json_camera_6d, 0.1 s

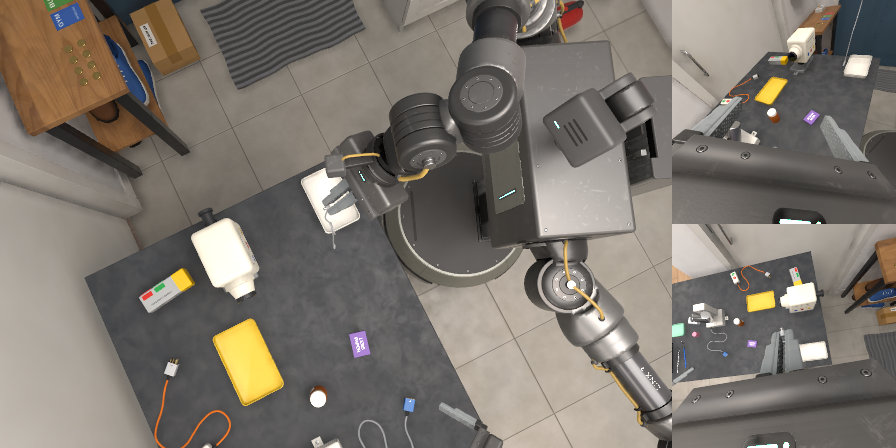R -3 -31 777, -52 38 77, -49 -87 10, 6. L 182 404 976, -81 -36 47, 58 -64 51, 110. Base. Camera 1322, 0 -12 -99
{"right": {"position": [-0.003, -0.031, 0.777], "rotation": [-0.702, 0.323, -0.634, -0.490, -0.866, 0.101], "gripper": 0.006}, "left": {"position": [0.182, 0.404, 0.976], "rotation": [-0.120, -0.685, -0.719, 0.580, -0.636, 0.509], "gripper": 0.110}, "base": [0.000, 0.000, 0.000]}

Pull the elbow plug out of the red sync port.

{"right": {"position": [0.007, -0.046, 0.784], "rotation": [-0.703, 0.325, -0.633, -0.490, -0.866, 0.100], "gripper": 0.000}, "left": {"position": [0.182, 0.403, 0.975], "rotation": [-0.120, -0.685, -0.718, 0.579, -0.636, 0.510], "gripper": 0.110}, "base": [0.000, 0.000, 0.000]}
